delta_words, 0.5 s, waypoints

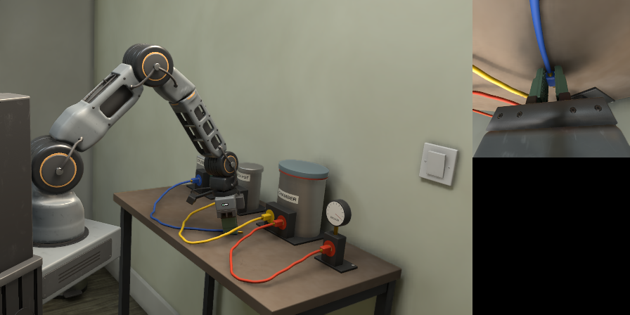R 23 513 1302, 21 98 -2, 4 1 100, 15. Base. Camera 530, 2 23 97, 100 -8 0

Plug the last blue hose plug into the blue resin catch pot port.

R left 7 up 42 away 12 ccw 3 close 15 B500500500
